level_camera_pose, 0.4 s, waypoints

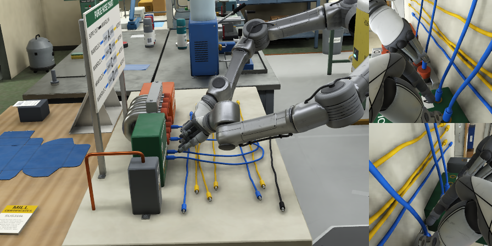R -42 674 1542, -76 65 5, -3 4 -100, 10, tips 16 32 134, 16 68 135, 7 47 80, -11 44 71. L -43 643 1390, -77 64 0, -3 -4 -100, 6, tips 16 -35 134, 17 -67 135, 7 -47 80, -11 -44 71. Base. Camera 724, -2 37 93, 100 5 0
R489668635424565505497504400010t500500500i500500500m500500500r500500500 L489661598423564500497496400006t500500500i500500500m500500500r500500500 B500500500

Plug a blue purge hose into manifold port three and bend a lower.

R489669636424565505497504400003t500504500i501494500m500500499 Li499500500
